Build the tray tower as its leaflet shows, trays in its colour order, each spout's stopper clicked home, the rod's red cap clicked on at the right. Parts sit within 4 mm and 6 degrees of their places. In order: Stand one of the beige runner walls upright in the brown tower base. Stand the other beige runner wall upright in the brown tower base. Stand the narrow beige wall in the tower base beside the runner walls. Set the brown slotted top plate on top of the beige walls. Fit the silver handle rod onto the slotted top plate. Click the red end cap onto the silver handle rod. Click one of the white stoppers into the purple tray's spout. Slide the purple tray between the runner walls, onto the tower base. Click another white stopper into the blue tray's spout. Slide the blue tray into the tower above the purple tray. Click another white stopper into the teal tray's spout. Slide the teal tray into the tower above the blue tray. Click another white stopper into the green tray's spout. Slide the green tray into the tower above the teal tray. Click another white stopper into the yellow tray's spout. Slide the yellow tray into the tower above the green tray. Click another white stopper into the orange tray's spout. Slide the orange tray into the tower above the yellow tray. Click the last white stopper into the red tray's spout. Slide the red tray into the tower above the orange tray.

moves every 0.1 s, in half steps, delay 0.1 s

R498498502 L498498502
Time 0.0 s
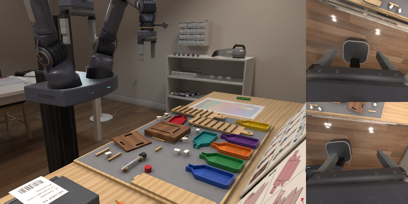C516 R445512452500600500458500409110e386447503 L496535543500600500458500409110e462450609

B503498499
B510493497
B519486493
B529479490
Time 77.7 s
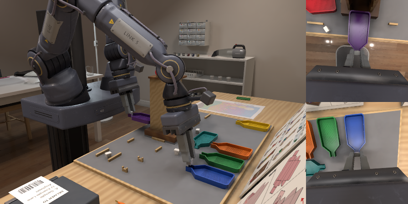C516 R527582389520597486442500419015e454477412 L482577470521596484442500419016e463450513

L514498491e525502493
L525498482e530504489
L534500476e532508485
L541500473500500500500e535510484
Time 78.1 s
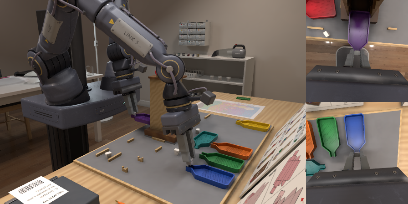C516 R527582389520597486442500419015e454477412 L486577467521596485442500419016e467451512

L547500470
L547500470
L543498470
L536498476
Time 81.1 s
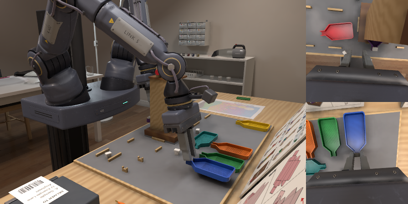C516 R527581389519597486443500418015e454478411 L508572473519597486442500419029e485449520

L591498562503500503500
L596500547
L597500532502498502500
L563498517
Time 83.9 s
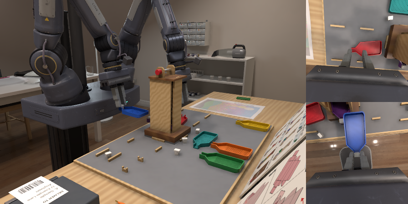C516 R476570466519597487441501419015e430445448 L534572486517598488442500418029e503451533

R532508524
hold
hold
hold
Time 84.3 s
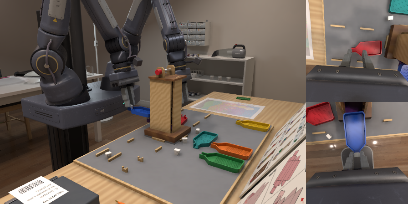C516 R482571471519597486442500419015e440447453 L534572486517598488442500418029e503451533

hold
hold
hold
R498498498
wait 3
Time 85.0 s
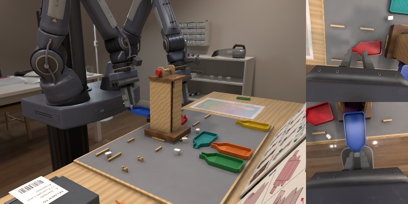C516 R482571470519597486442500419015e439447453 L534572486517598488442500418029e503451533

R512500491
R527500482
R542500468
R551500462
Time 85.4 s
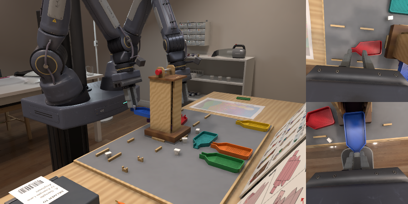C516 R486571468519597486442500418015e441448452 L534572486517598488442500418029e503451533

R557500459
R557498459
R542500468
R526500480498498498500
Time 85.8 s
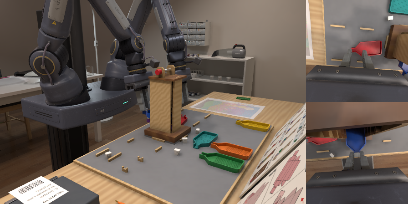C516 R498571459519597486442500419015e445451446 L534572486517598488442500418029e503451533

R510500492
hold
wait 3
R498498502500500500510
hold
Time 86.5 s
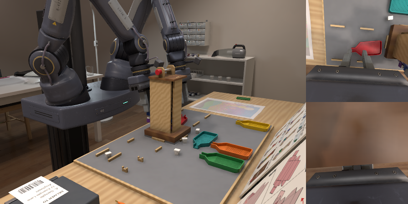C516 R500572457519597486443499418015e447452445 L534572486517598488442500418029e503451533

hold
hold
hold
hold
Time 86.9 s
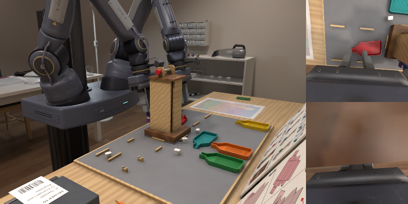C516 R500572458519597486443499418025e447452445 L534572486517598488442500418029e503451533

R498496500
R493478504
R484464503500498500496
R470472484502486500500
R457492462502470500500
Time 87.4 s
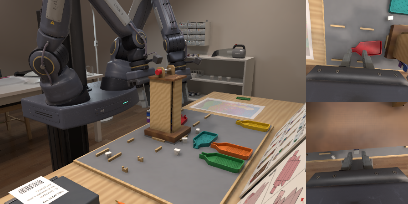C516 R498567458520597486444499417025e443450444 L534572486517598488442500418029e503451533

R450506449500464500500
R452506449500462500500
R462506455500462500500
R473506459500462498500
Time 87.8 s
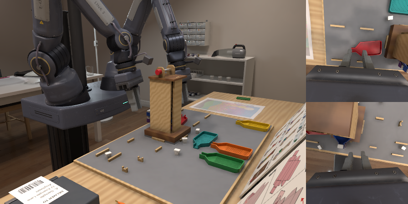C516 R489568447523597493468500405021e431449437 L534572486517598488442500418029e503451533

R482506465500462500500
R489506470500462500500
R496504472500462500500
R501504475500462500500
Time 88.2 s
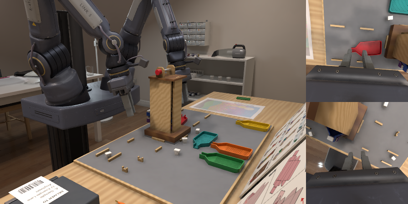C516 R486569440524597499495501400021e424451430 L534572486517598488442500418029e503451533

R503506477500462500500
R508506478500462498500
R508506480500462498500
R510506481500462500500
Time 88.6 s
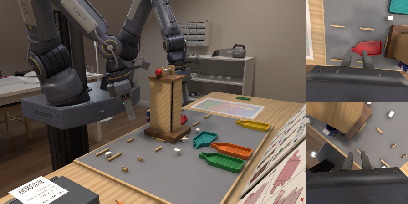C516 R487571435524597506522501402021e422454423 L534572486517598488442500418029e503451533

R511506483500462500500e499528459
R513504483500462500500
R515504483500462498500
R517506484500462498500
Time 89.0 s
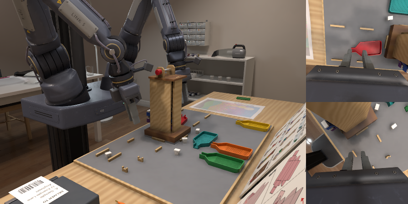C516 R490572430521597513548501412021e422460415 L534572486517598488442500418029e503451533

R517506484500462500500
R517506484500462500500
R519506486500462500500
R520506488500462498500
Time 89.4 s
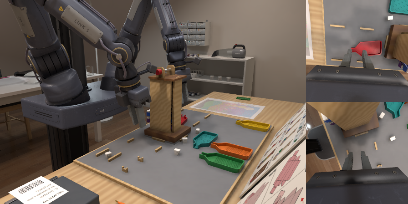C516 R493573427517597518570501429021e423466408 L534572486517598488442500418029e503451533

R522504487500462498500
R524504487498462500500
R528504490498462500500
R531506493500462500500
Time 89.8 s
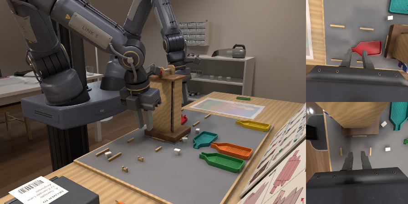C516 R498575424511597522587501451021e427473403 L534572486517598488442500418029e503451533

R534506495502464498500
R538506496500464498500
R545506499500462500500
R554504503500462500500
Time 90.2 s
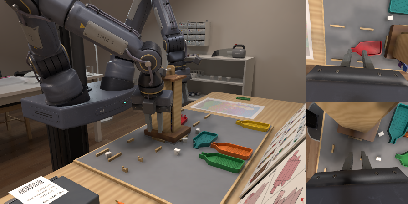C516 R506576422505597525597500477021e434480399 L534572486517598488442500418029e503451533

R565506509500462498500
R575506515500462498500
R579506518500464500500
R578504518500466500500
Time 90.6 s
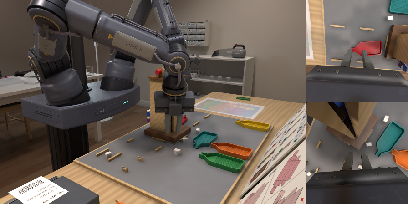C516 R521578424498597526600500505021e447490399 L534572486517598488442500418029e503451533

R548502512498478498500
hold
R500498500
hold
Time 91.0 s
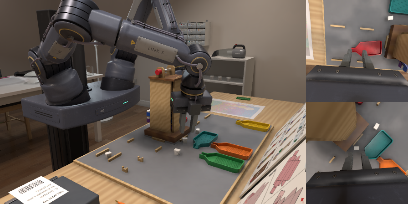C516 R529578426495597525598500518021e458496403 L534572486517598488442500418029e503451533

R498502500
R497522505502500500500e503520493
R496540509e507528492
R496536509e507524494
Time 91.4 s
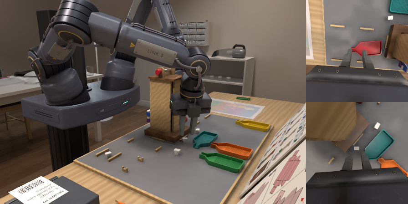C516 R529582427495597526598500518021e458497402 L534572486517598488442500418029e503451533

R497520507500502500500
R497512507
R497510505
R498506502
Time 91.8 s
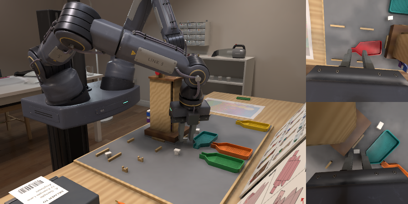C516 R529586428495596526598500517021e459500402 L534572486517598488442500418029e503451533

R498502502
hold
R498498502500500500478
hold
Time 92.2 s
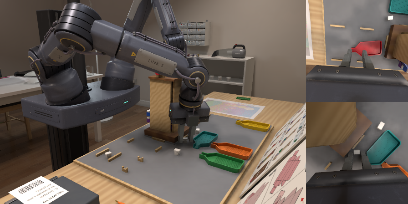C516 R529587428495596526598500517021e460501402 L534572486517598488442500418029e503451533

hold
hold
hold
hold
R498478500
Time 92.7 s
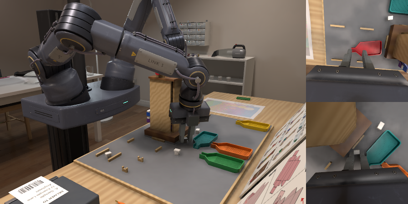C516 R529587428495596526598500517015e460501402 L534572486517598488442500418029e503451533

R500460500500502500500
R503464495500516500500
R508484490500530500500
R509496486500538500500
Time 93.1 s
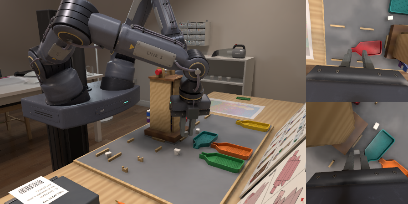C516 R529581427497596526600500510015e458498402 L534572486517598488442500418029e503451533

R511496485498540500500
R509496486498540500500
R510494488500538500500
R509494486500538500500
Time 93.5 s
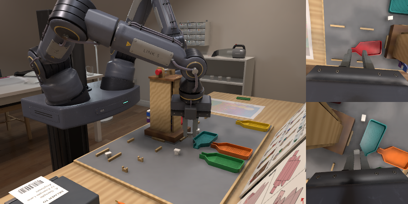C516 R532581424505597525598500481015e457495402 L534572486517598488442500418029e503451533

R511496485500538500500
R511496485500540500500
R509498486498538500500
R508506488498532500500
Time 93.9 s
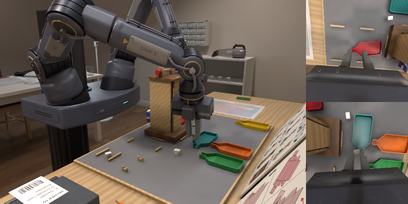C516 R534580421511597523589501454015e456493403 L534572486517598488442500418029e503451533

R506516491500524500500
R503514495500514500500
hold
hold
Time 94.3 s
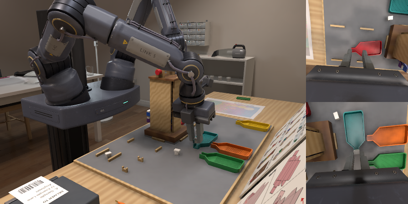C516 R536583419514597521581501441015e456492403 L534572486517598488442500418029e503451533

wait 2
R497502503
R497506503e499512494
R497510503
R498512502
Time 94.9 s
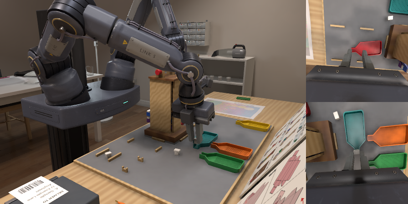C516 R535583419514597521581501441015e456493403 L534572486517598488442500418029e503451533

R500516502
R498522500
R498526500
R498534500
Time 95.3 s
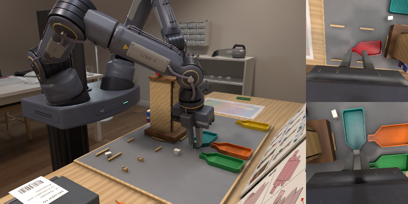C516 R536586419515597521581500441015e457495402 L534572486517598488442500418029e503451533

R498536500
R498532500
R496514501
R496494501
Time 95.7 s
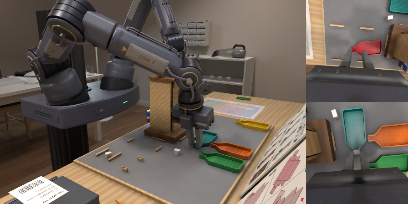C516 R536587419516596522581500442015e457496402 L533572486517598488442500418029e503451533

R496476501
R498462502
R497470503
hold
